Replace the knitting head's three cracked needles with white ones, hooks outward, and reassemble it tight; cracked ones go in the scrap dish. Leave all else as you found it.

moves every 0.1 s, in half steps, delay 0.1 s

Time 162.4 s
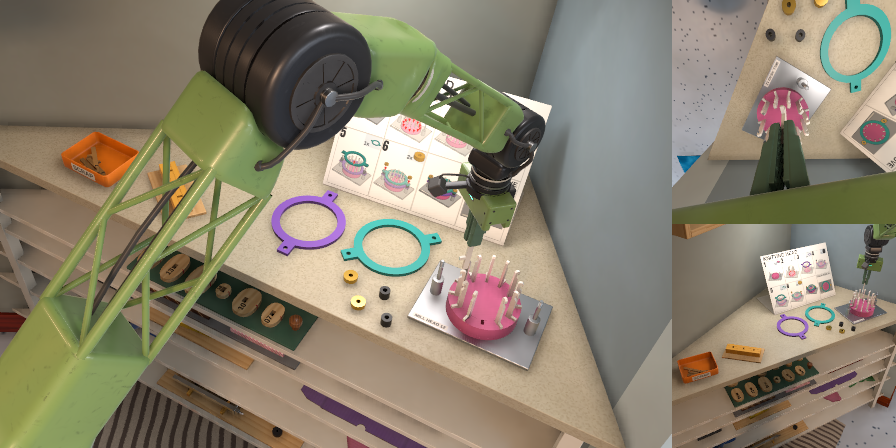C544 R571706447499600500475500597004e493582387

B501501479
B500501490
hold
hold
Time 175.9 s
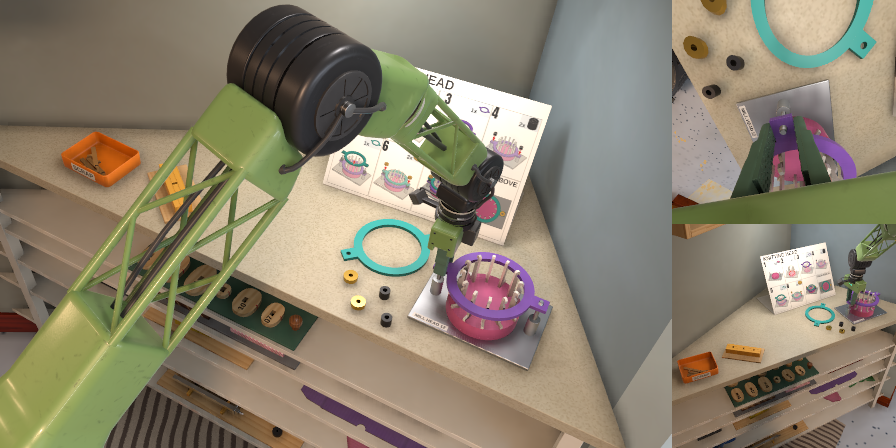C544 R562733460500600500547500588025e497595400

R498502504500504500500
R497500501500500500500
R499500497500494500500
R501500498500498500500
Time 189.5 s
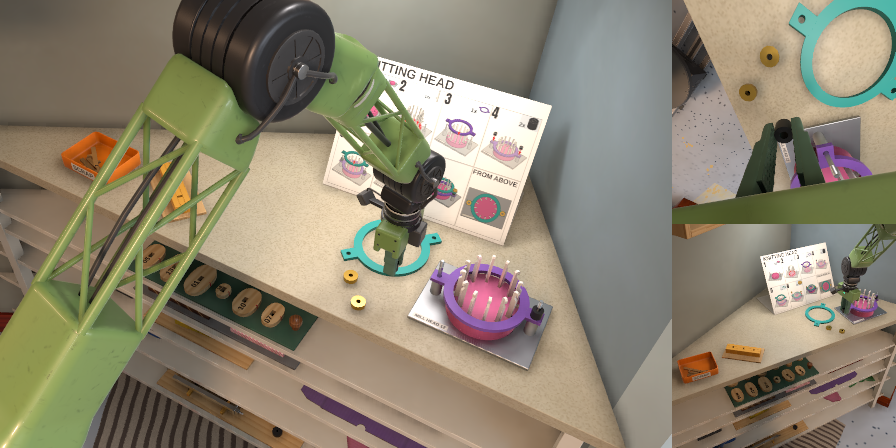C544 R540731458500600500547500588019e485585401

R595472509
R595494509
R573500508
R541500504
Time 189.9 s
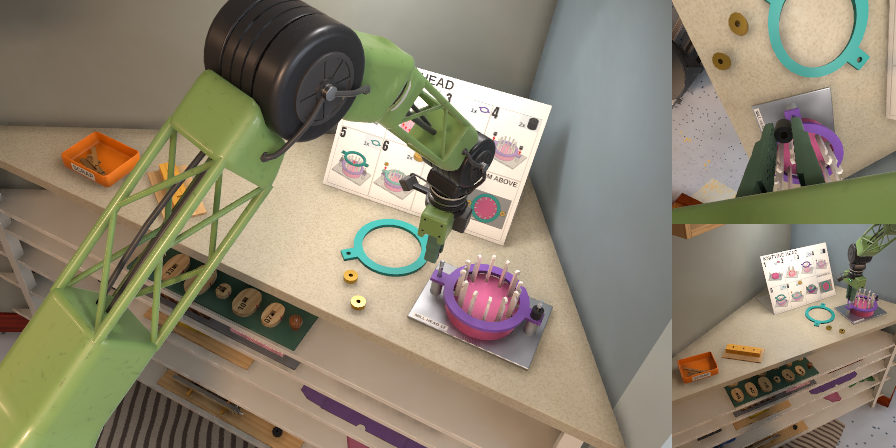C544 R558725460499600500547501588019e492589398

hold
hold
hold
R501510498501500498500
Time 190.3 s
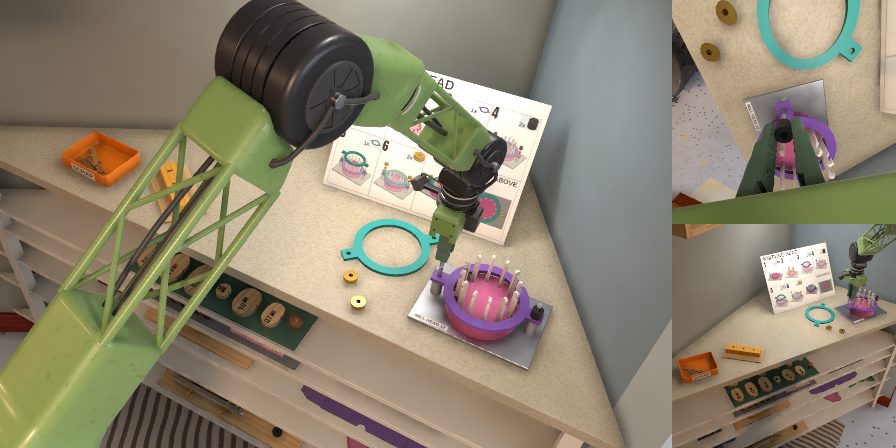C544 R562725460500600500547500588019e495591398

R501520498
R500526500
R500528500
R500530500
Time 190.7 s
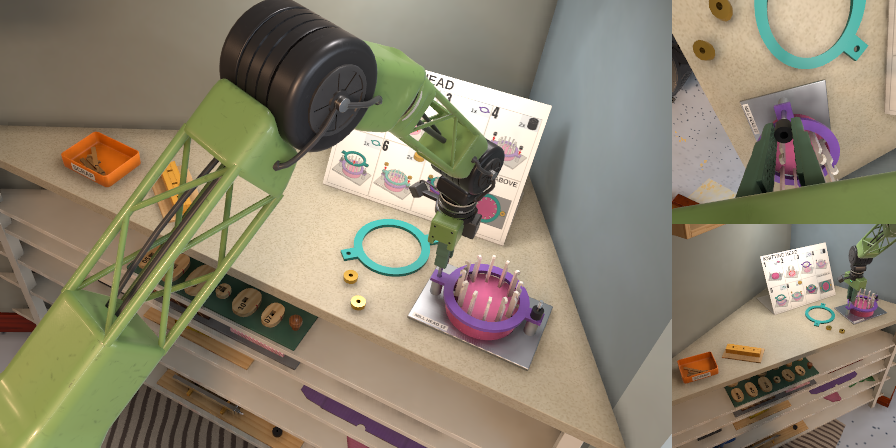C544 R562729460500600500547500588019e496592399

R500528500
R500518500
hold
hold
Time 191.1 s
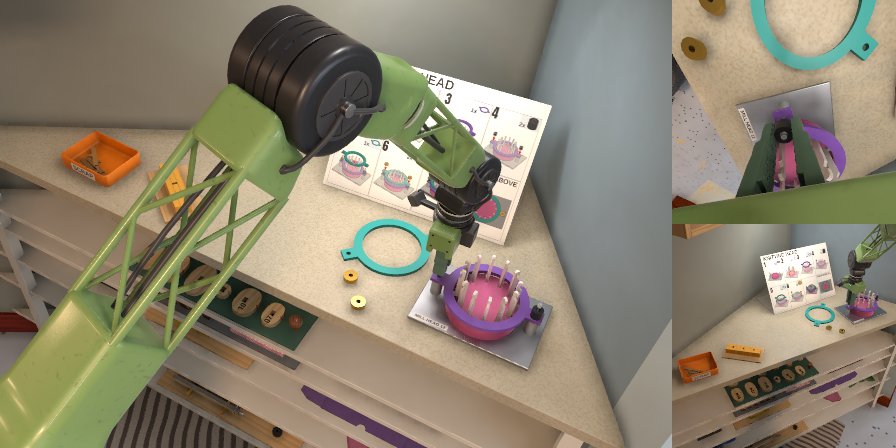C544 R562734460500600500547500588019e497595401

R500514500
R500526500
R500526500
R500516500500500500514
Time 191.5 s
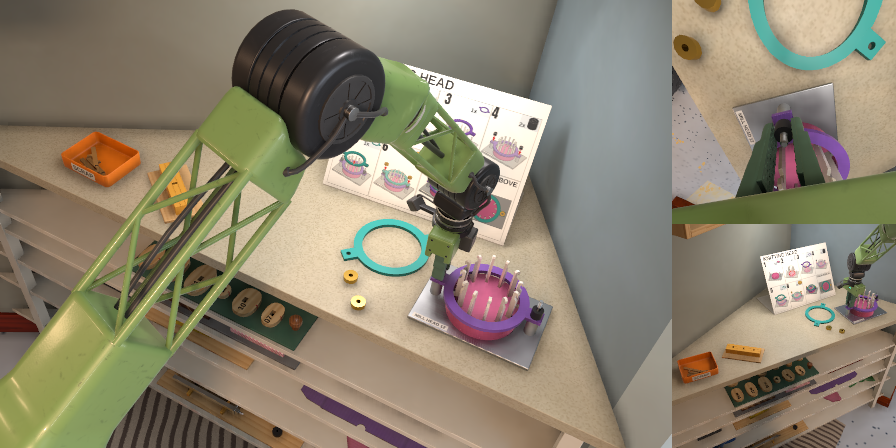C544 R562738460500600500547500588019e498597401

hold
hold
hold
hold
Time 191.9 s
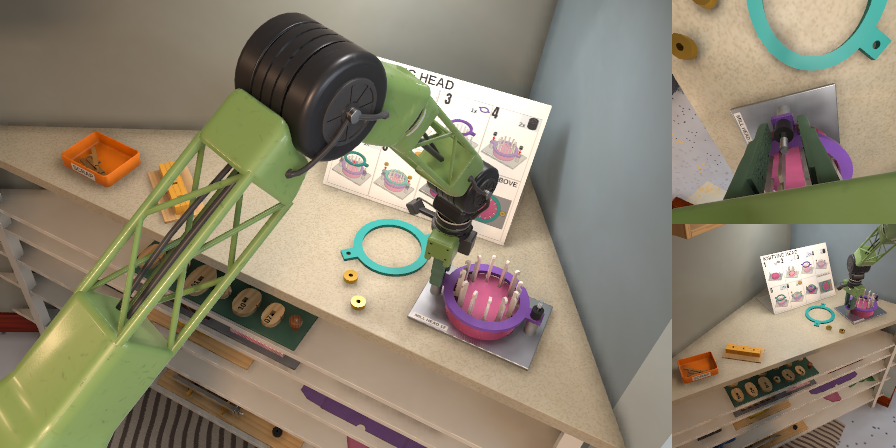C544 R562739460500600500547500588034e499598402

hold
R500482500
R500462500
R500448500
R494446503500498500500
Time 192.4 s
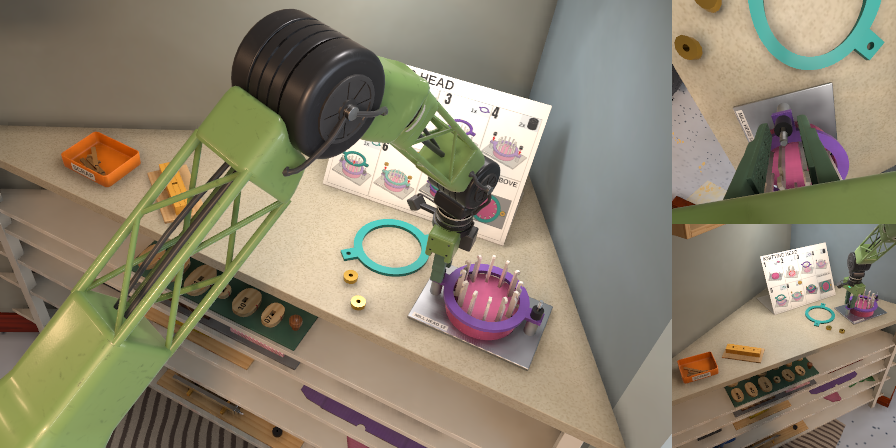C544 R562735460500600500547500588034e498596401

R463456521500482500500
R429472538500462500500
R408488552500452500500
R399496554500448500500
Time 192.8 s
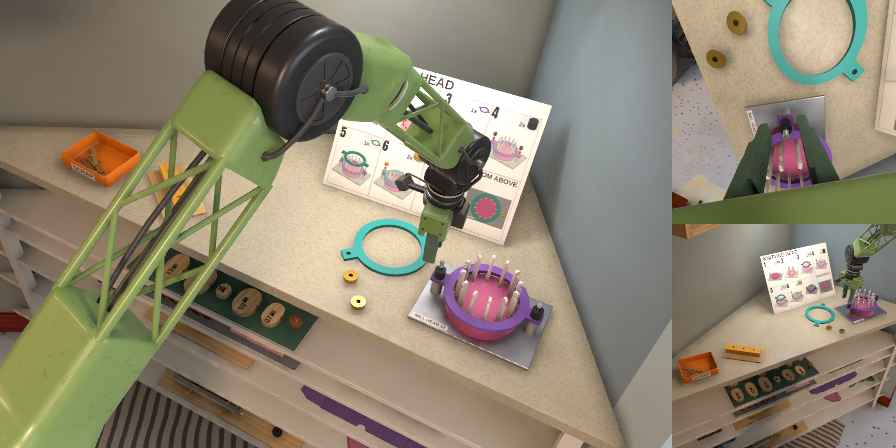C544 R554726465501600500534500594034e490590401

R398500558499446502500
R398506558499446502500
R408530552500450500500
R419554544500458500500
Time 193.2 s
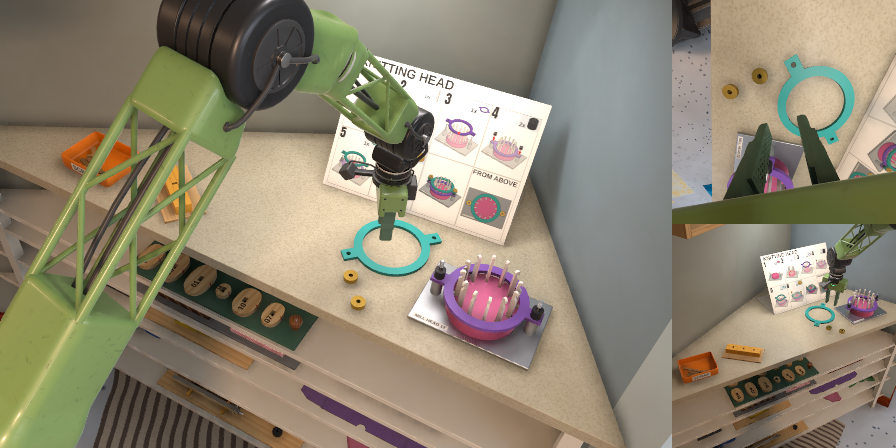C544 R532726477500600500494500600034e478587409

R450570529500474500500
R477568513500488500500
R495544502
R497514501
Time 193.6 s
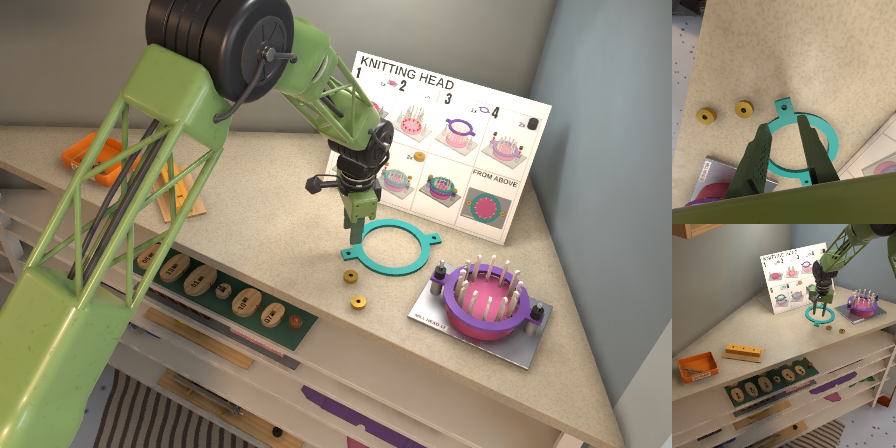C544 R520739484501600500473501596034e475593418

hold
hold
R500524500
R500546500
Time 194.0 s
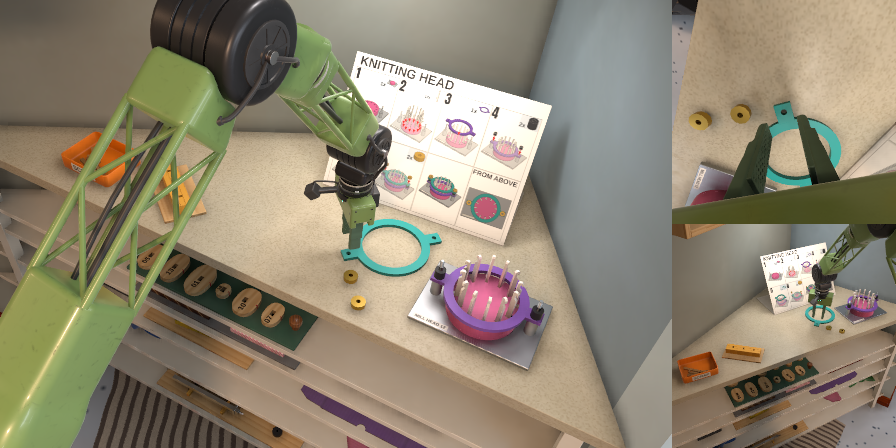C544 R520741484501600500473500596034e475594419

R502558501499498502500
R500548500
R500530500
R500510500
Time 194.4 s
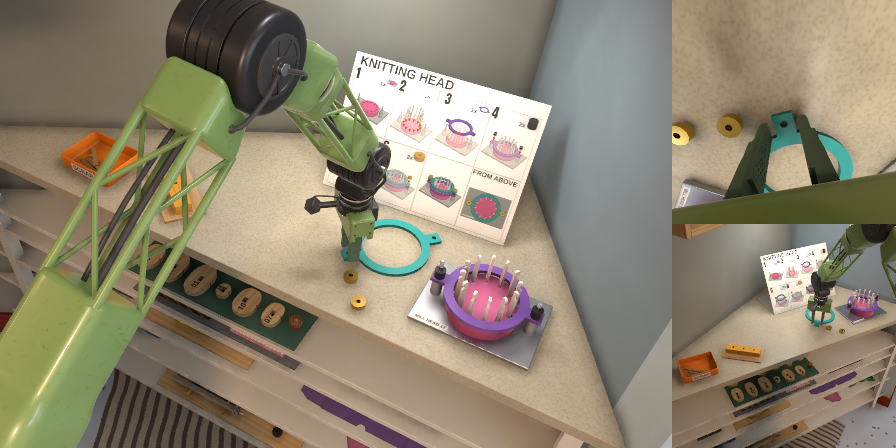C544 R520752484500600499472501596034e478600423

hold
R500504500500500500480
hold
hold
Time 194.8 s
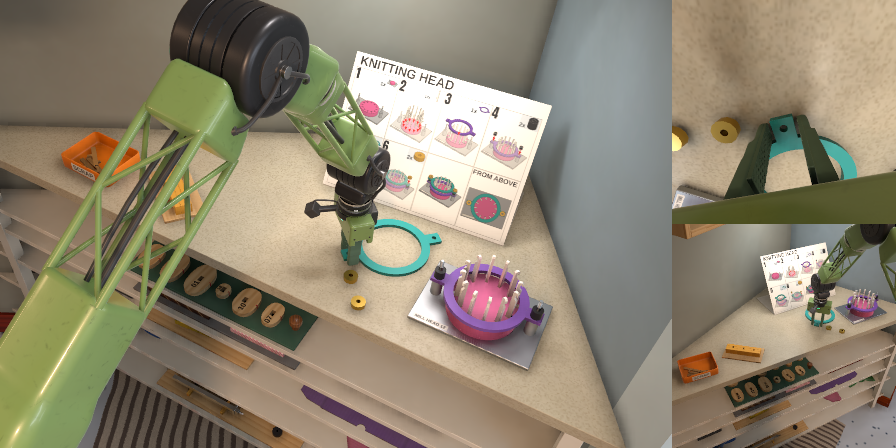C544 R520753484500600500472500596031e478601423

R500500500
hold
hold
hold
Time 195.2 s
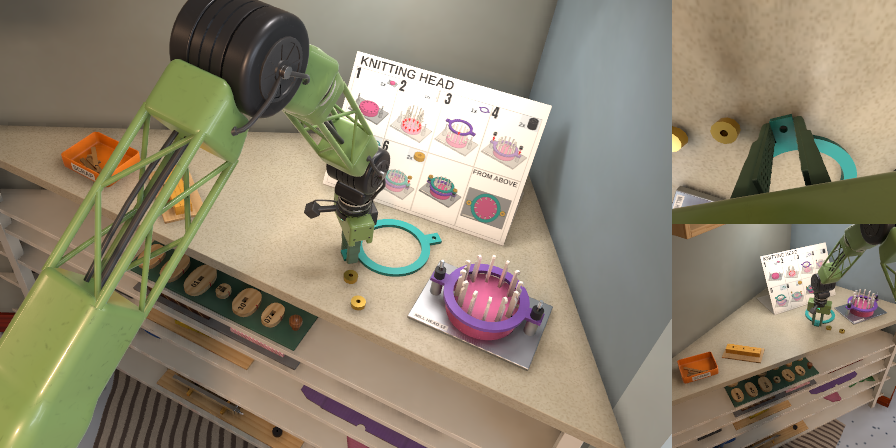C544 R520753484500600500472500596025e478601423

hold
R500478500
R500454500
R500424500
R503408499500502500500
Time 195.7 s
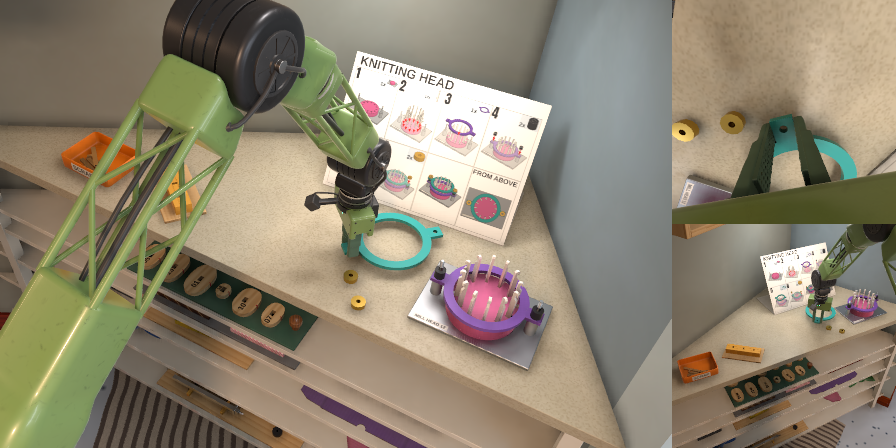C544 R520746484500600500472500596025e477598421

R516398491500508500500
R536400481500518500500
R561424467500532500500
R583452457500542500500
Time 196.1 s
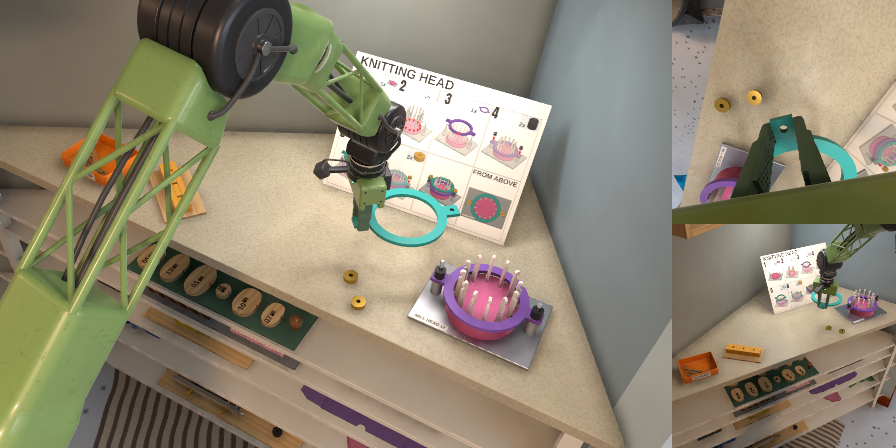C544 R525725481500600500482500598025e474587412

R597480448500550500500
R601494444501552498500
R601500444499552497500
R599502445498550499500
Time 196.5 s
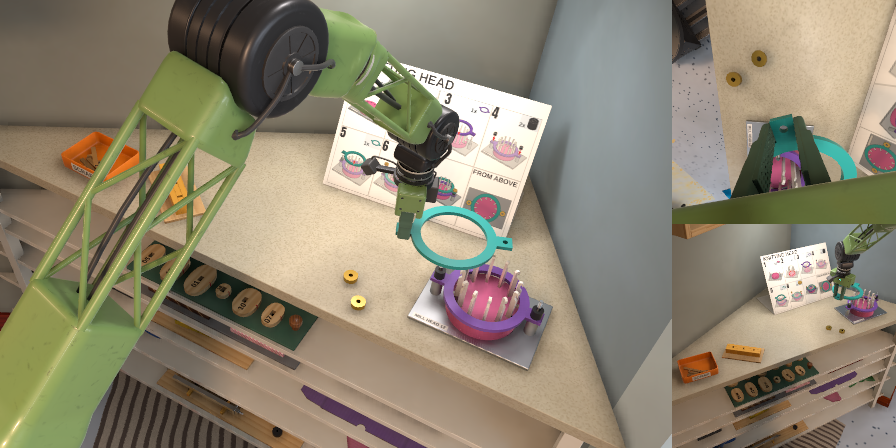C544 R546721469500600500519500598025e483586403

R581510456500542500500
R561516467501532498500
R535512483499518497500
hold
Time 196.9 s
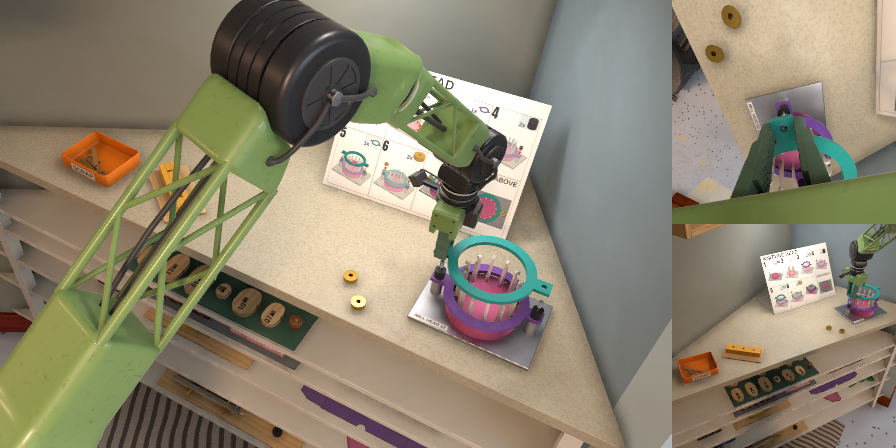C544 R562723460499600500546500589025e494590398

hold
hold
R498518499
R498534499
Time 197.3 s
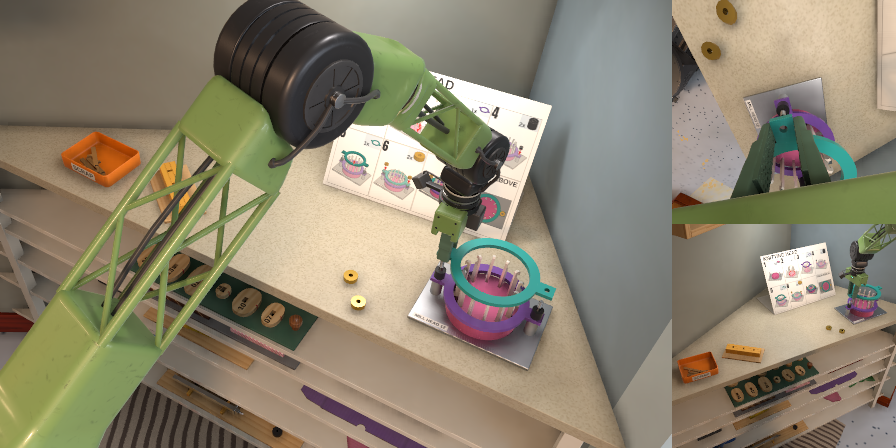C544 R562724460500600500547500588025e495590398

R498536499
R500524500
R500520500
R500522500
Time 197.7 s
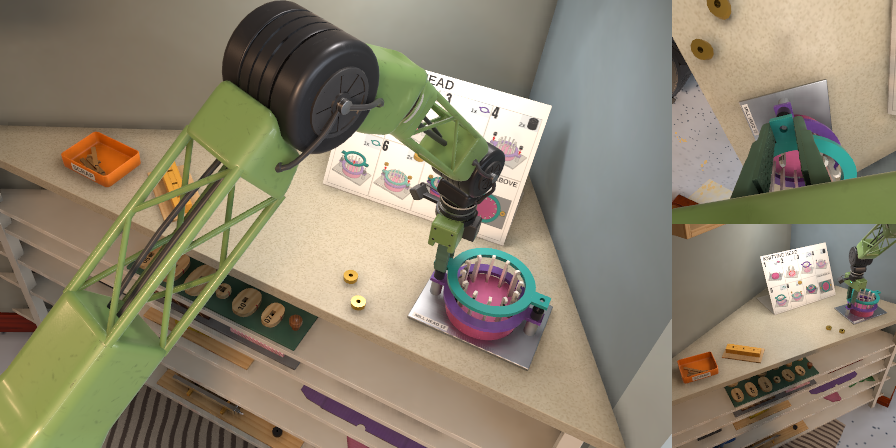C544 R562730460500600500547500588025e497593399

R500514500500498500500
R502504501
hold
R499504502500502500500
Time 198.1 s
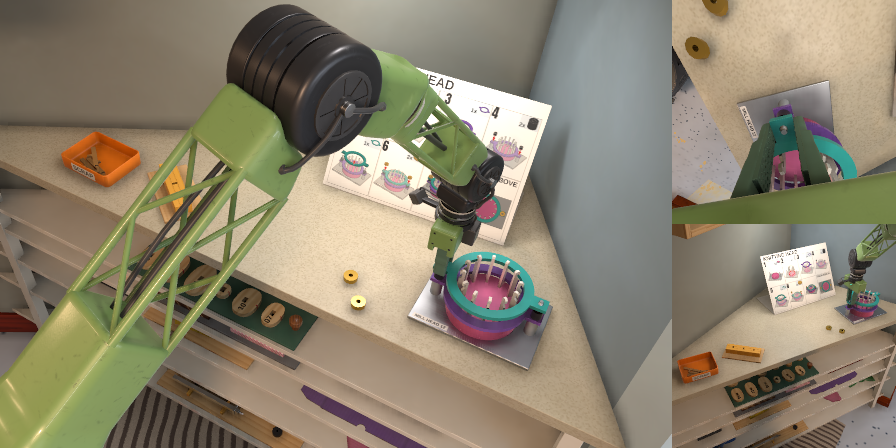C544 R562733460500600500547500588025e497595400

R497502501500500500500
R498502499500496500500
R501500498500500500500
R501502498500502500500
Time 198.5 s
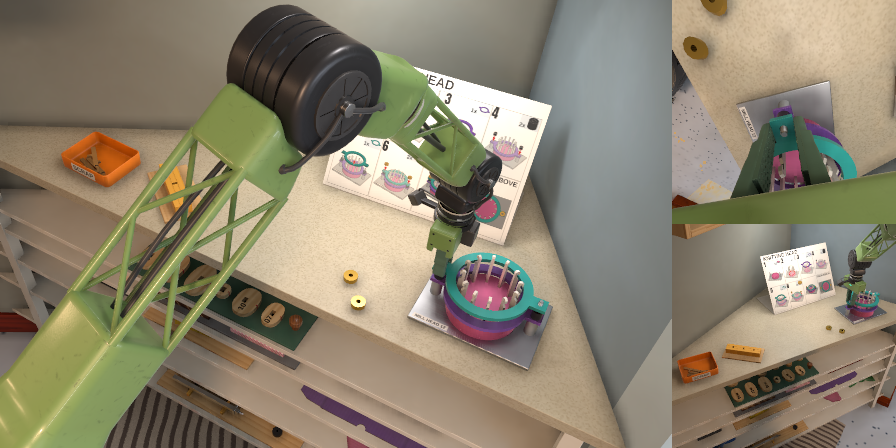C544 R562733460500600500547500588025e497595400

R501506498
R500510500500498500500
R500508500
hold
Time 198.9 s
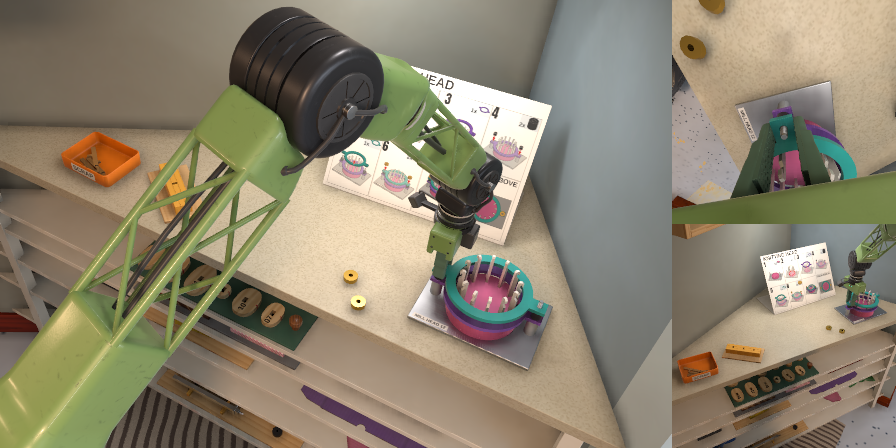C544 R562735460500600500547500588025e498595401

hold
R500502500500500500510
R500502500500500500509
hold
hold
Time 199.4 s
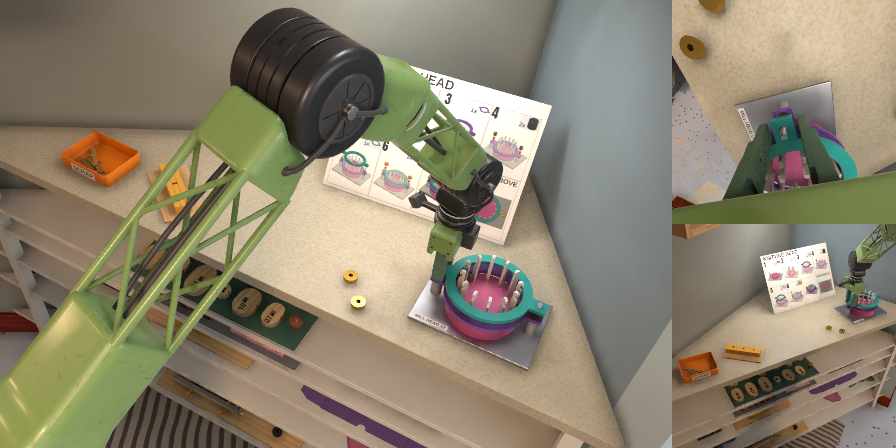C544 R562735460500600500547500588034e498596401

R500500500
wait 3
R500472500
R498448499500496500500
R486450497500470500500
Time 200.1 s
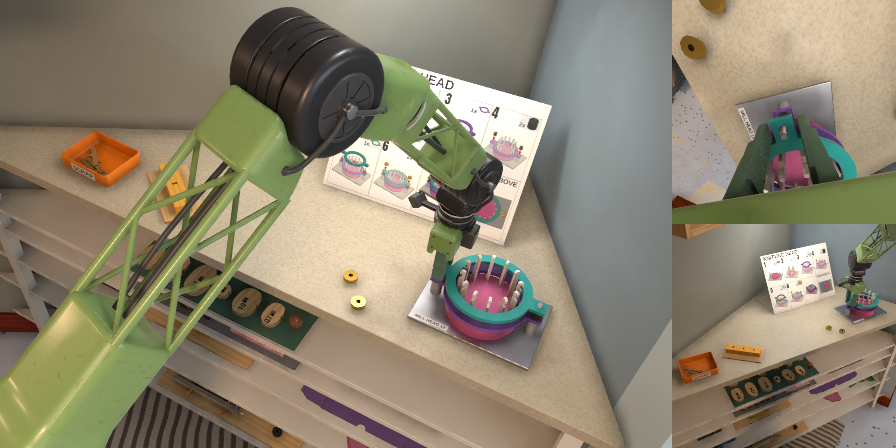C544 R562733460500600500547500588034e497595400

R473474495500440500500
R467488493500424500500
R466494491500420500500
R467500493500420500500
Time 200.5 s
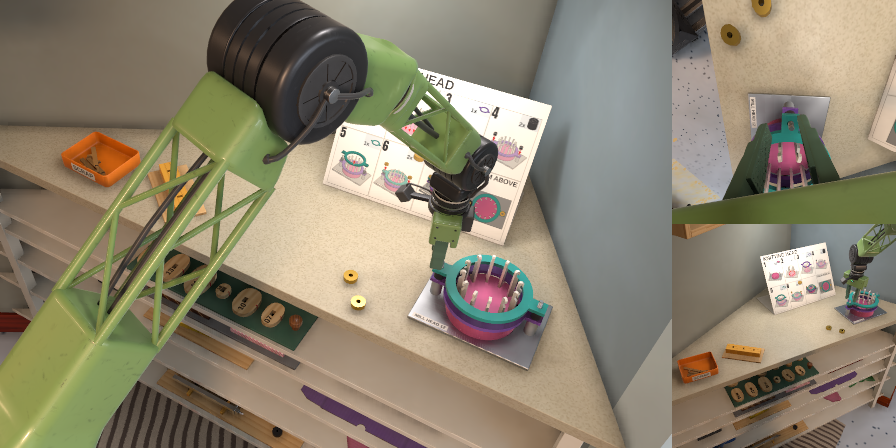C544 R557725459500600500511500599034e493588397

R465500492500420500500
R465498492498420499500
R466502491498418499500
R466500491499418502500
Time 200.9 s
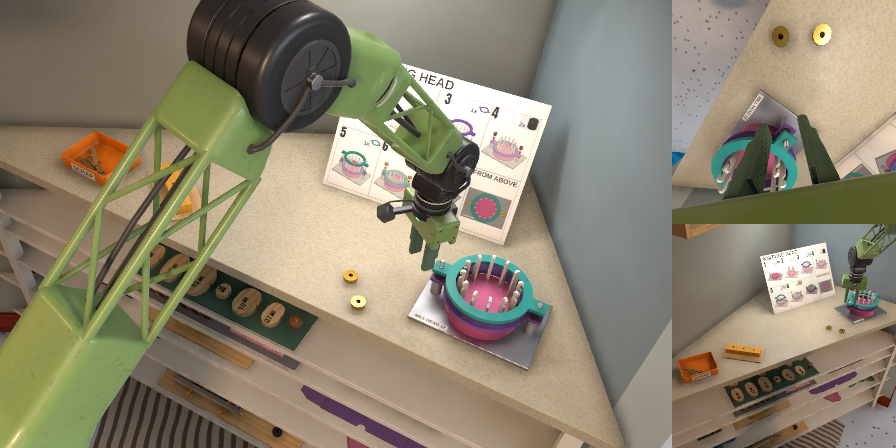C544 R550725457501600500452500588034e488585397

R466498491499420502500
R465500492500420500500
R464500494500420500500
R465500492500420500500
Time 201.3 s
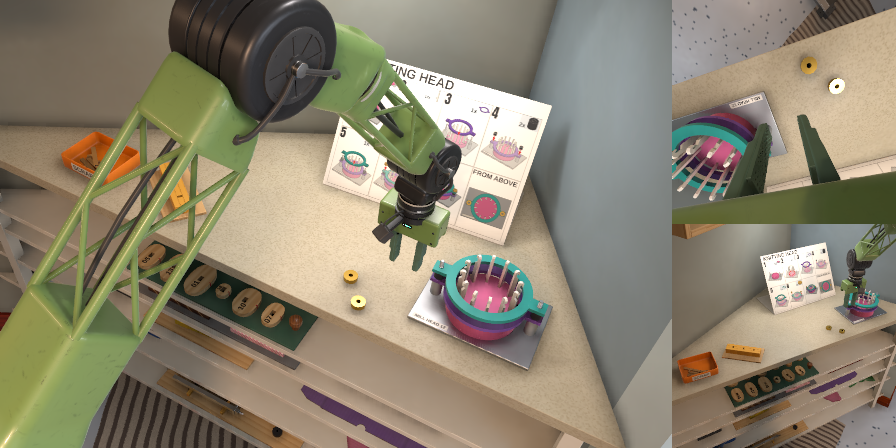C544 R542725455500600500410500544034e484581396

R466500491500418500500
R466502491500418500500
R467504493499420502500
R465510492499420502500
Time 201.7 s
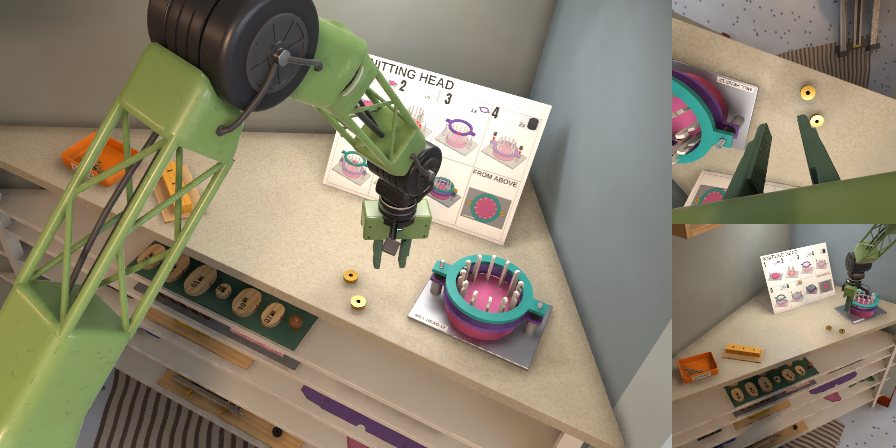C544 R535726454501600500401501484034e480578396

R465516492500420500500
R465530492500420500500
R468544492500422500500
R476558494500442500500
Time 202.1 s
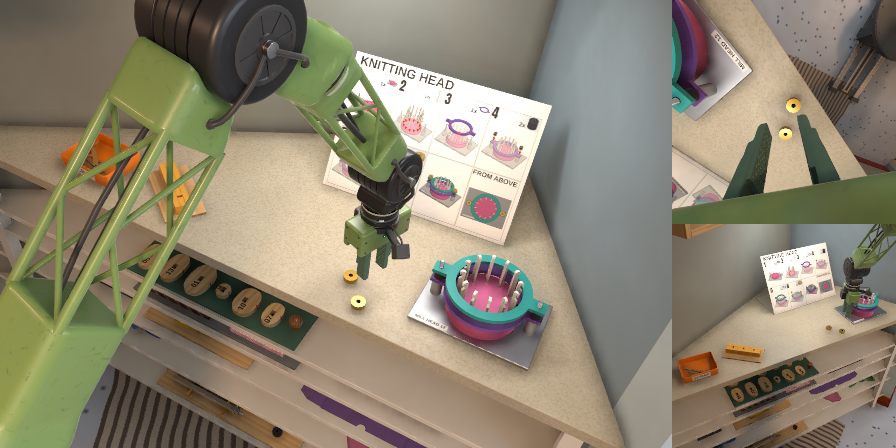C544 R527729452500600500428500431034e478578397

R486562497500466500500
R494542499500484500500
hold
hold
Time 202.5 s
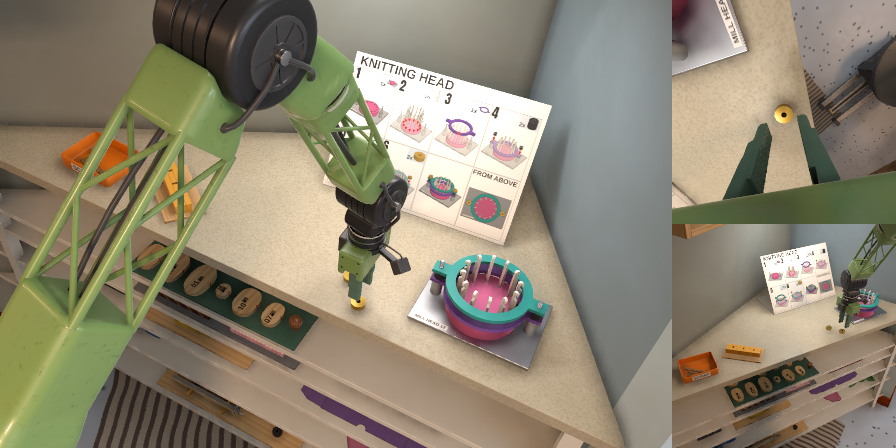C544 R524741451500600500452500412034e480583402

hold
R500524500
R500548500
R501560503
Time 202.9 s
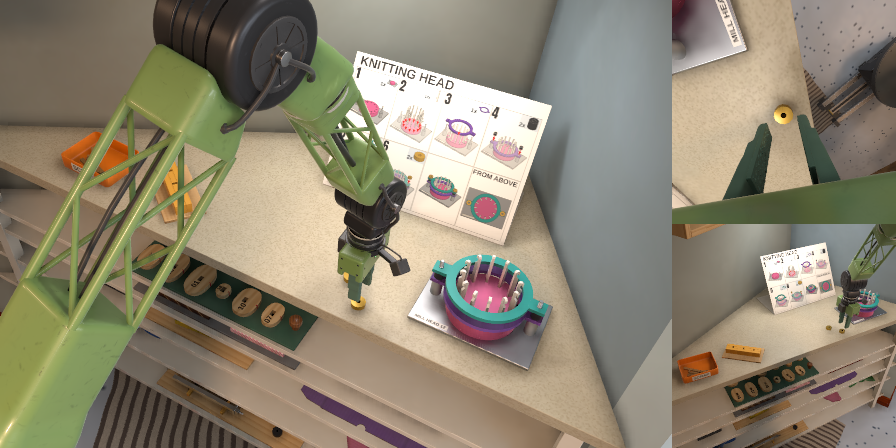C544 R524742451500600500452500412034e481584402

R500550500
R500528500
R500510500
hold
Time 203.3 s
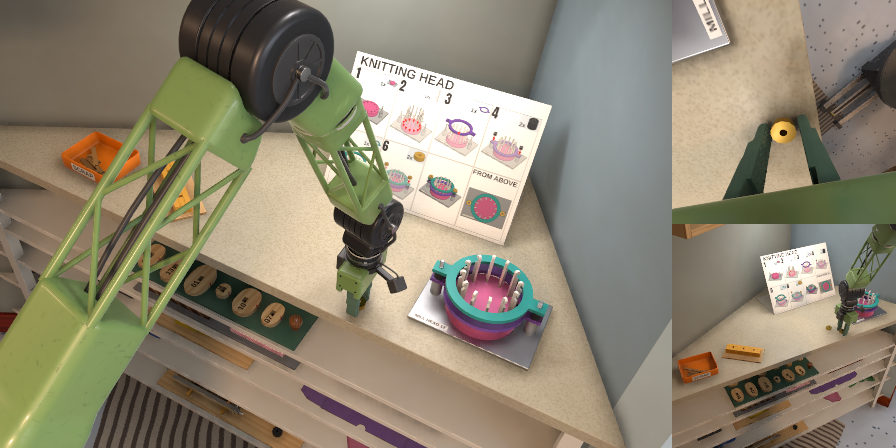C544 R524753451500600500452500412034e485590407

R500500500500500500480
hold
hold
hold
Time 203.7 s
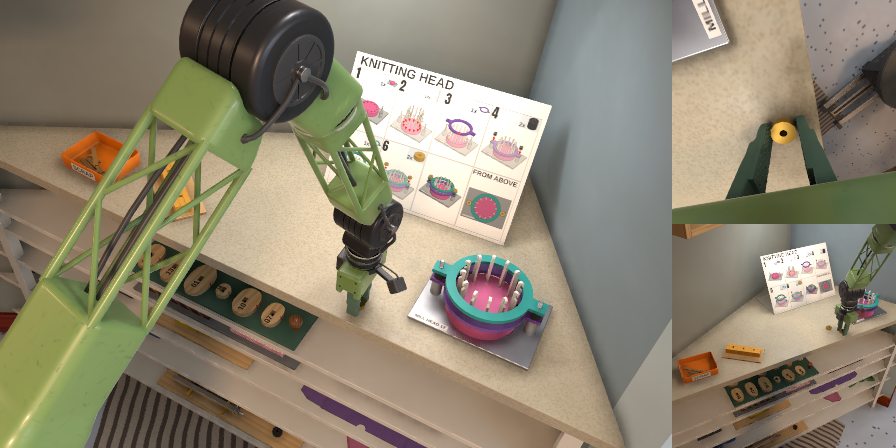C544 R524753451500600500452500412026e485590407

hold
hold
hold
hold
R500478500
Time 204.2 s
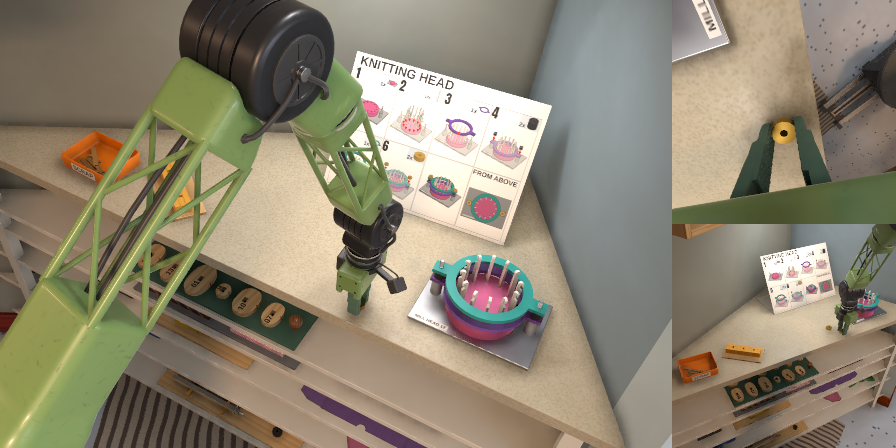C544 R524753451500600500452500412026e485590407

R500454500
R500422500
R504402502500498500500
R522396505499482502500
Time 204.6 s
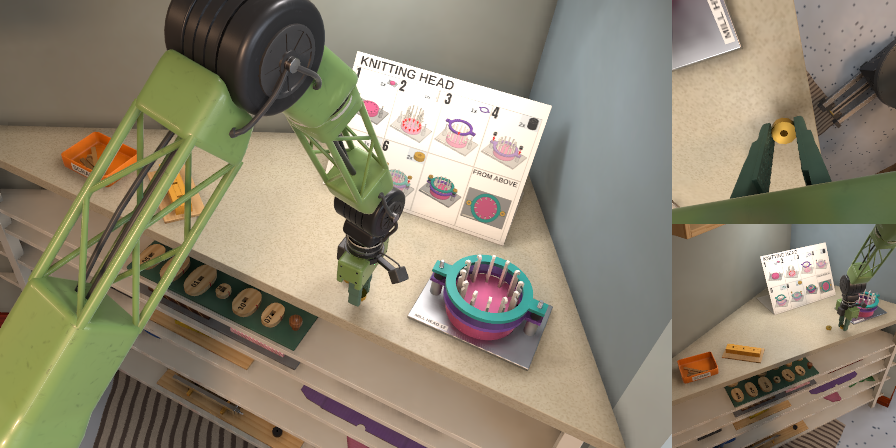C544 R524744452500600500452500412026e481584403

R548410513499462502500
R575448518500446500500
R587482520500434500500
R595502522500428500500
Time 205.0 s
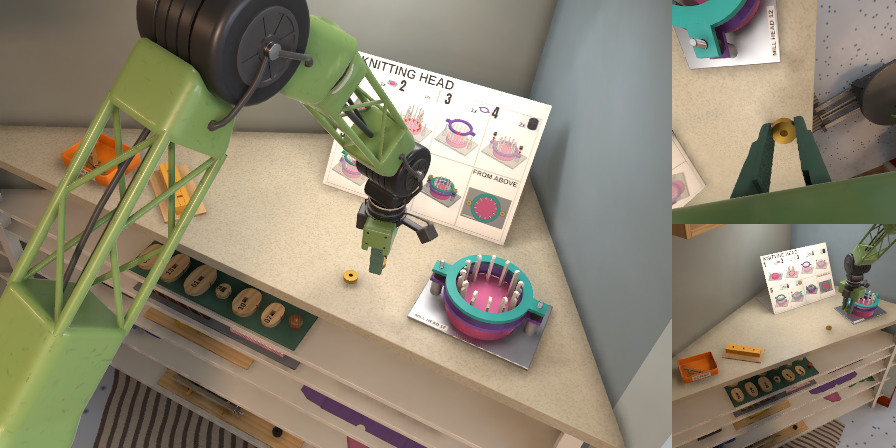C544 R533725454500600500476500403026e479578396

R596504525500426500500
R590500522501428498500
R582502520501436498500
R561500513501452498500
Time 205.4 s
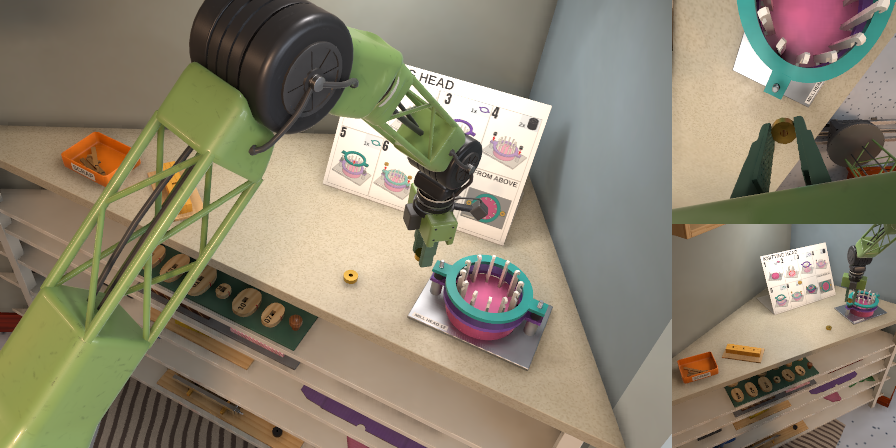C544 R553725459499600499530500404026e490587398

R530500507501476498500
hold
R500498500
hold
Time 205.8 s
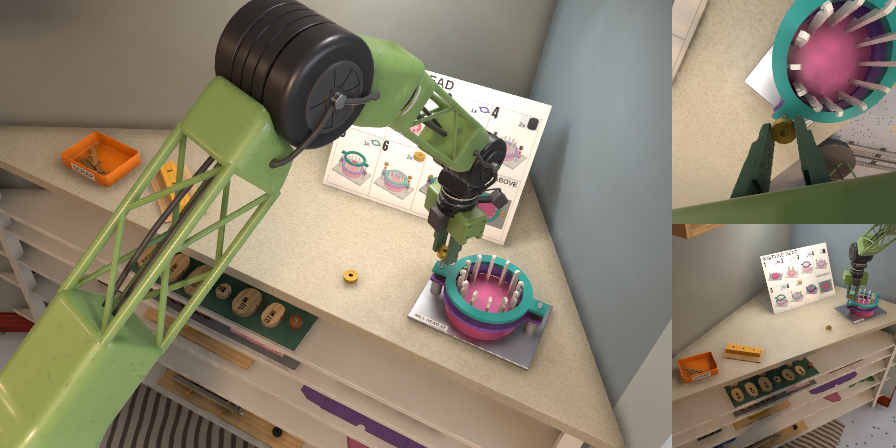C544 R561725460500600500550500413026e495591398

R500504500
R500512500
R502520501
R502522501
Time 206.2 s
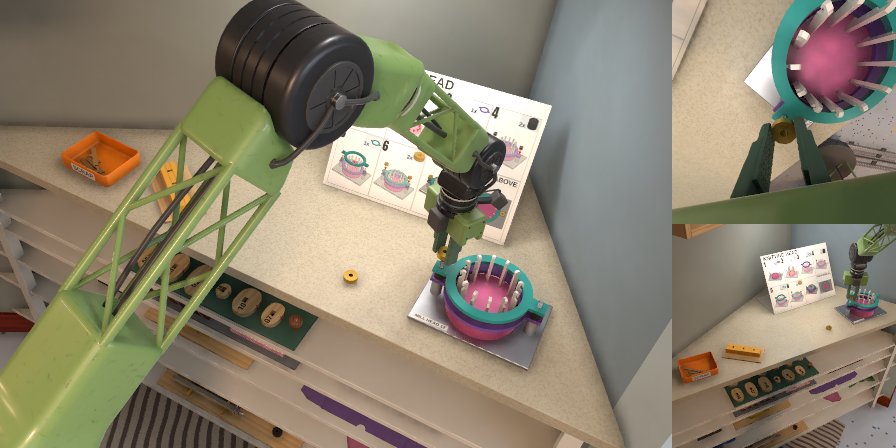C544 R562726460500600500550500413026e495591399

R500520500
R500518500
R500518500
R500510500
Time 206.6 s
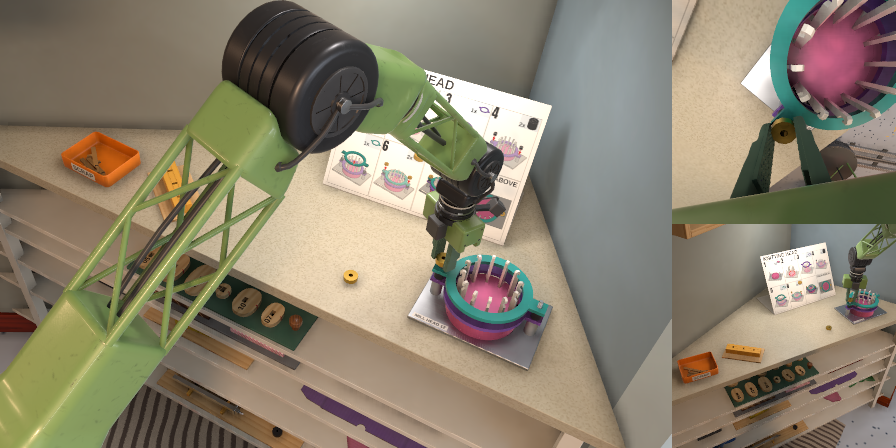C544 R562731460500600500550500413026e497594400

hold
hold
R502504501500534500500
R503504499500568500500
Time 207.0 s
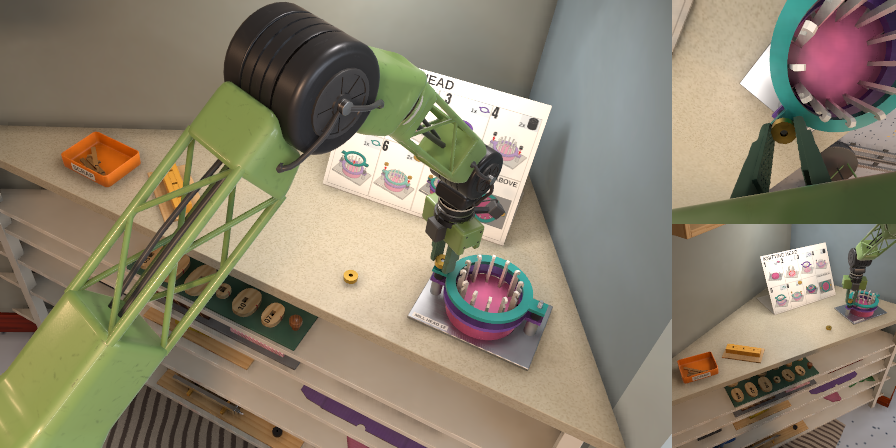C544 R562732460500600500547500412026e497594400

R503504499500582500500
R503504499500584500500
R502504501500584500500
R503504499500584500500
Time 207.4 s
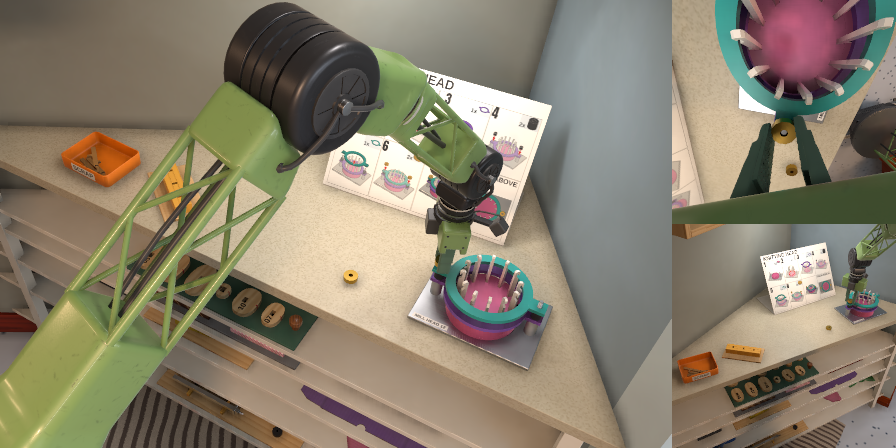C544 R562732460500600500489500401026e497594400

R503504499500582500500
R503504499500582500500
R501504498500584500500
R501504498500584500500
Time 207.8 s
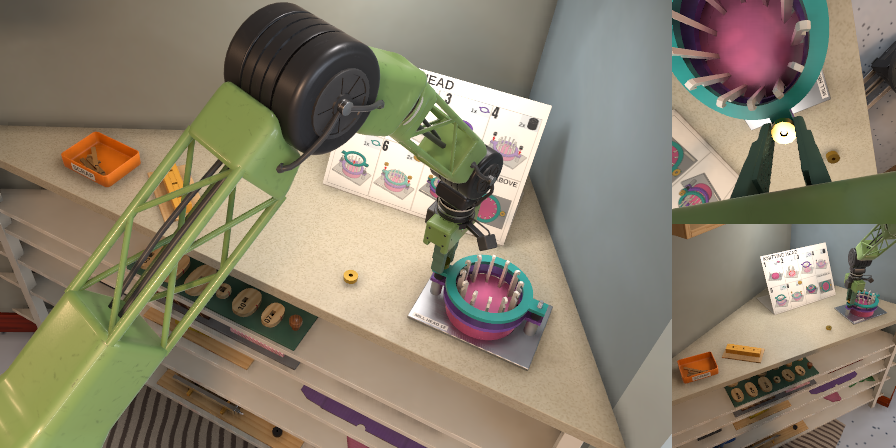C544 R562732460500600500433500425026e497594400

R501504498500584500500
R501504498500584500500
R501504498500584500500
R501504498500582500500
